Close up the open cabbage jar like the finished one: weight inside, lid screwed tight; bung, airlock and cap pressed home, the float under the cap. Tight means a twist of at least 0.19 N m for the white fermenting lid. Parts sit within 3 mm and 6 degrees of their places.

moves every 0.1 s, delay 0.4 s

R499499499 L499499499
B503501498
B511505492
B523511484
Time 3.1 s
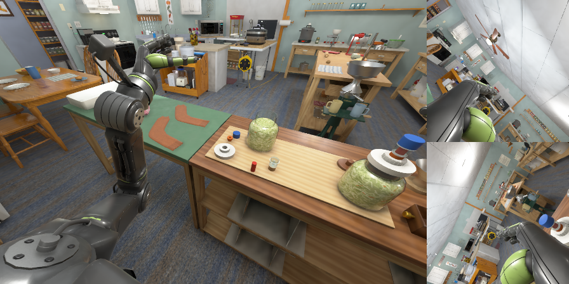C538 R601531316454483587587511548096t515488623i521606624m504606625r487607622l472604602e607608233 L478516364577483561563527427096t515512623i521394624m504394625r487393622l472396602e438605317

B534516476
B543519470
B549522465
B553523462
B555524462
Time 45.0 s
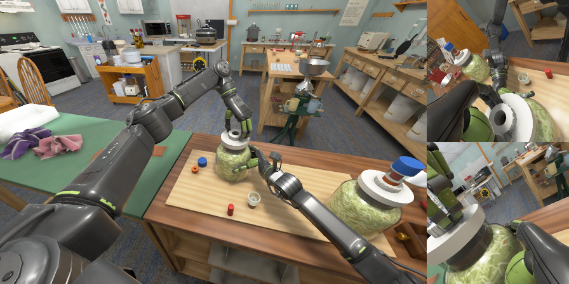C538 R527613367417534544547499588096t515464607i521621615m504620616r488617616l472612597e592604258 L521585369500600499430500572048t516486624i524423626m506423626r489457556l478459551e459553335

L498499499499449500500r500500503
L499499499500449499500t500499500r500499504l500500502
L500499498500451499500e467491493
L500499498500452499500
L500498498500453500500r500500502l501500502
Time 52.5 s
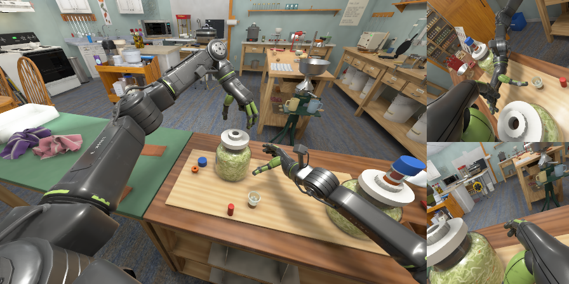C538 R544606358423549540546499589096t517470613i519623614m504600615r487612612l470616593e609591252 L521572369500600500417500556080t515501624i524405626m506405626r490460566l479461560e453546335

Rr500500496
Rr500500498l500500498
Rl500500498 Lt500502500i499498500m500509498
Lt500506500i496494500m499532487
Rl501500498 Lt500509499i493491498m499543469
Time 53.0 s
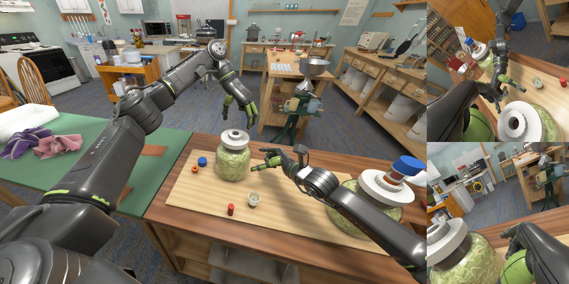C538 R544606358423549540546499589072t515488623i515606624m506544575r490540567l479539564e609591252 L521572369500600500417500556080t515501624i524405626m506405626r490460566l479461560e453546335

Lt500509499i493492498m500538459
Rl500500498 Lm501519464
hold
Rl500500499 Lm500501491
hold
R500499496500500498500t500514502i500493502 L499498498500497500500t500487502i500507502m500500499
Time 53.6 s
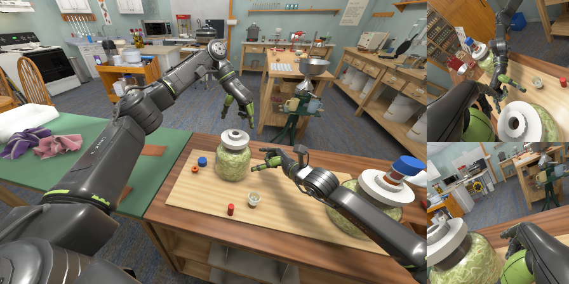C538 R544606358423549540546499589072t515488623i515606624m506544575r490540566l479539561e609591252 L521572369500600500417500556072t515512623i516394624m506455583r490460566l479461560e453546335

R500500487499501495500t500517502i500489502 L497496498502491498500t500484502i500512502
R500501476498501492500t500515501i500488501 L495493497503486496500t500486501i500512501
R500503464498501488500t500510500i500489500 L493493496504484495500t500491500i500512500
R501504456497500485500t500504500i500490500 L493494495504483495500t500491499i500511499
R505505452496498486500t500503500i500499500 L493495496503482495500t500489500i500512500e469502496
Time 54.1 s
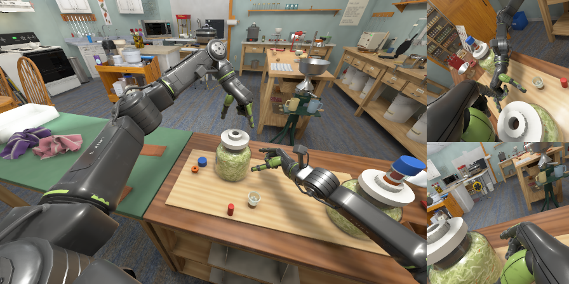C539 R544606357424551540546499589063t515495624i515601625m506544575r490540566l478539560e609591252 L520571369500600500416500554063t515505625i515398625m506456574r490460566l479461560e453546335

R508507453496495489500t500514499i500490500m501500498r500501499l500500499 L494496497503482495500t500495500i500505500e470502494
R507512459496492495500t499500500i500500499m500500499r500501500l501500500 L494497498503483495500t500501500e472502493
R504518467496491500500t500513499i501484499m500500498r500500499l501500499 L493499497502483494500t500498500i500504500
R499519481496493503500t500495500i500501500m500500501r500500501l501500500 L492498498502483494500t500483498i501519498m500500498r500500498l500500498
R497518491497495504500 L491501498502482494500t500497500i500503500m501500500r500501500l501500500
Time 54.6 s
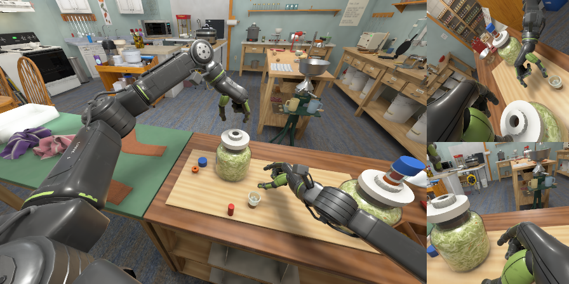C538 R546610334438570536544493590039t515511625i515586626m506544574r490540566l478539560e618589240 L517569368508599509403506522034t515487625i515419625m506456574r490460566l479461560e433549333

R497509497t500493500 L491502498501482494500
R499503499499499501500 L490503498501483494500m500500501r500500501l500500501
R500499499 L490503498501483494500
L490504498500483494500
L490505498500483494500
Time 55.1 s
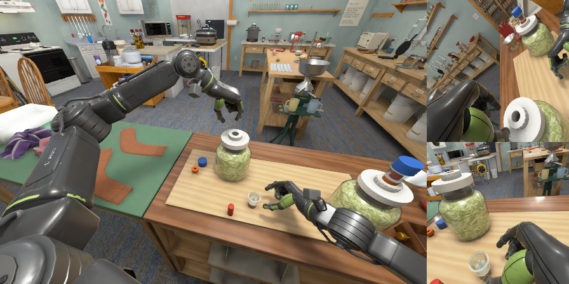C538 R546619325433570525534499594037t515511625i515583626m506544574r490540566l479539559e621588232 L513570368514598516402516489026t515482624i516425625m507456574r490460566l479461559e419551329

L490506499500483493500
L490507499499483493500
L489509499498483493500
L489509499498483493500e487502491
L489510499498483493500
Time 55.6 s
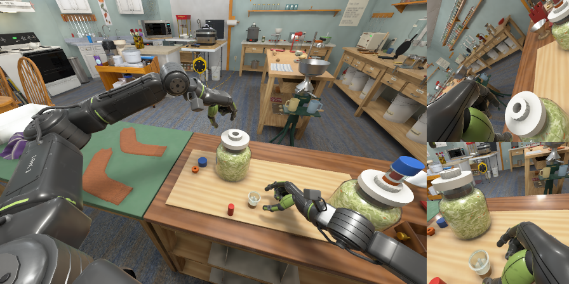C538 R546619325432570525534499594038t515510624i515583626m506544574r490540566l479539559e621588232 L509572368519596521411526462030t515485625i515422625m506456574r490460566l478461559e410552325

L489510498499483493500
L489512498498483493500
L489512499498483493500
L489513499497483493500
L488514499497483493500
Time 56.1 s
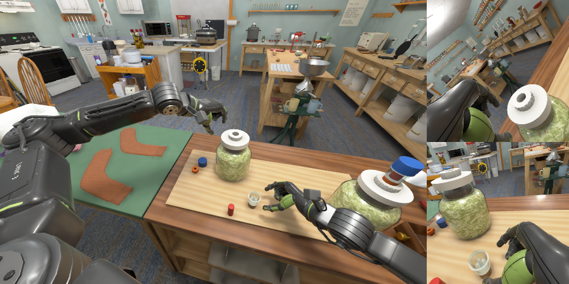C538 R546619325433570525534499594038t515510624i515583626m506544574r490540566l479539559e621588232 L502579368524594526434535434030t515485625i515422625m506456574r490460566l478461559e402555319

L488514499497483493500
L489515499497483493500
L489515498497483492500
L488516498497483492500
L488516498497484493500
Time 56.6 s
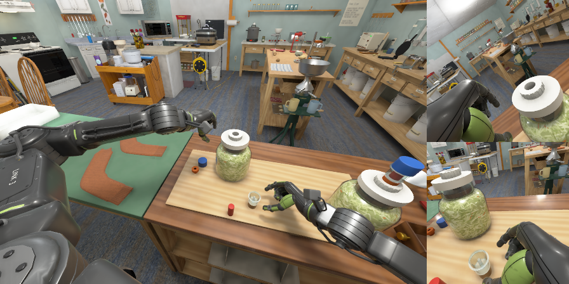C538 R546619325433570525534499594038t515510624i515583626m506544574r490540566l479539559e621588232 L497585369527592529460538417030t515485625i515422625m506456574r490460566l478461559e399559316

L488517498497484493500
L489517497496483493500
L489518497496483493500
L489518497496484492500e502506501
L489519496496484492500e501506501
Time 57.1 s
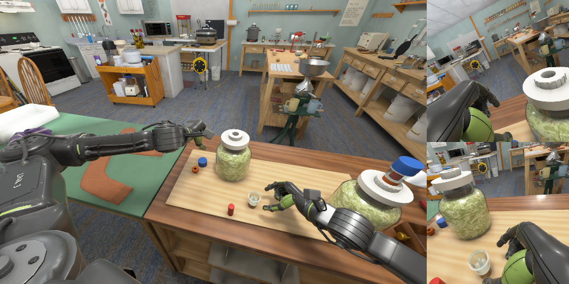C538 R546619325433570525534499594038t515510624i515583626m506544574r490540566l479539559e621588232 L491594368531589533493537407030t515485625i515422625m506456574r490460566l478461559e398563315

L488519495496484492500e503507501
L489520495496484492500
L489519495495484492500
L489519494495484492500
L489519493495485491500
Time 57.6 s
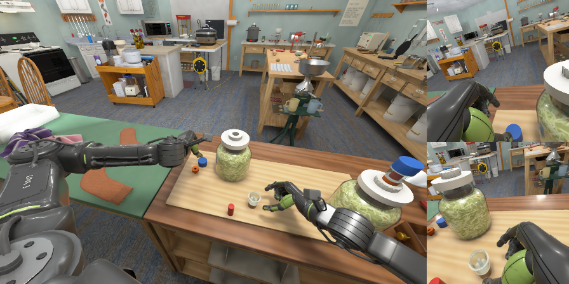C538 R546619325433570525534499594038t515510624i515583626m506544574r490540566l479539559e621588232 L484604367533587536527528408030t515485625i515422625m506456574r490460566l478461559e399567315

L490520492495485491500
L490519492494486491500
L491518491495487490500
L492515492496489491500
L495508494497494495500
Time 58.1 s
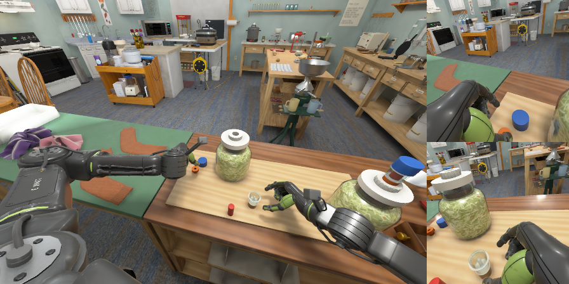C538 R546619325433570525534499594038t515510624i515583626m506544574r490540566l479539559e621588232 L478615365536585539556513418030t515485625i515422625m506456574r490460566l478461559e400572315

L499501498499498499500
hold
L501498499
L501500500
L504506503
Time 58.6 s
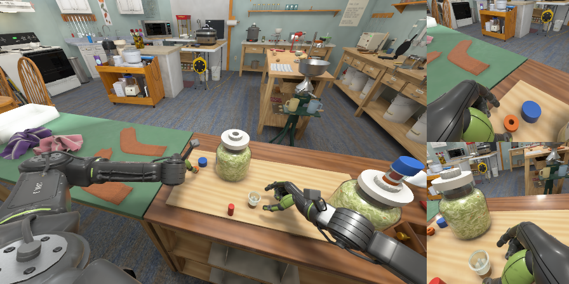C538 R546619325433570525534499594038t515510624i515583626m506544574r490540566l479539559e621588232 L475623362540583539571499430030t515485625i515422625m506456574r490460566l478461559e399575313

L506511505
L507513506
L507512506e509506505
L506510505e508503505
L504507503
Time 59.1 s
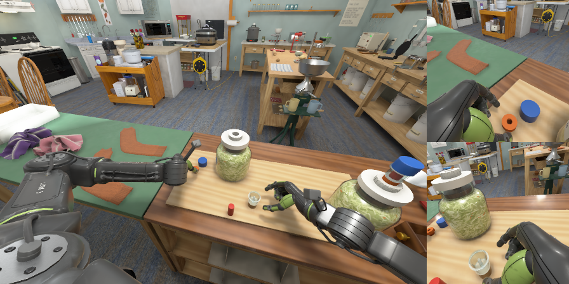C538 R546619325433570525534499594038t515510624i515583626m506544574r490540566l479539559e621588232 L476625363540583539571499430030t515485625i515422625m506456574r490460566l478461559e400576314

hold
hold
hold
L500499499t500490500i500508500
Lt500496500i500502500
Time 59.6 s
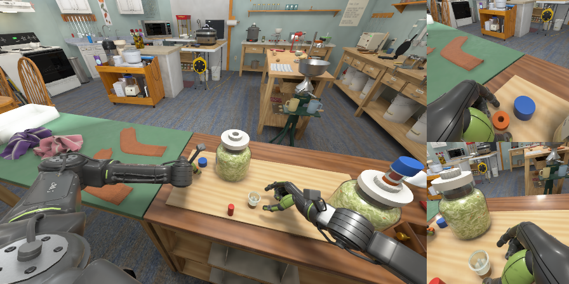C538 R546619325433570525534499594038t515510624i515583626m506544574r490540566l479539559e621588232 L479631366540583539571499430030t515485625i515422625m506456574r490460566l478461559e404579316

Li500501500
Lt500495500i500505500
Lt500495500i500505500
Lt500495500i500505500
Li500501500
Lt500494499i500506499m500500499r500500499
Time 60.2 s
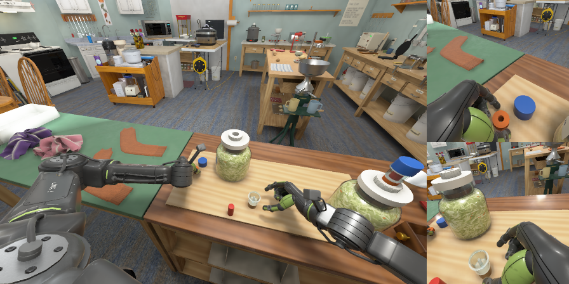C538 R546619325433570525534499594038t515510624i515583626m506544574r490540566l479539559e621588232 L479631366540583539571499430024t515480625i515425625m506456574r490460566l478461559e404579316

Lt500490498i500510498m500500497r500500497l501500497
hold
Lt501489497i501511497m500500497r500500497
Lm500500497r500500497l501500498
L500497499t501489497m500500497r500500497l501500498
